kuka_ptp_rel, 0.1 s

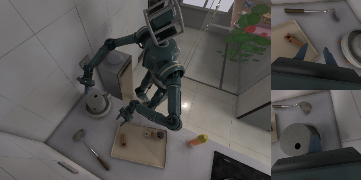R joints 77 20 -84 63 -95 46 -9, 662 -27 182, 42 49 -77, 75 -66 -1, 0. L joints 74 66 -104 123 -158 65 93, 475 295 125, 66 14 -73, 22 -98 1, 54. Torso joints 439. Base. Camera 468 629 1101, -19 -49 -85, -93 36 0

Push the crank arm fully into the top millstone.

L: PTP_REL {A1 -0.91, A2 4.66, A3 -0.63, A4 -1.14, A5 -0.93, A6 -7.59, A7 -3.89}
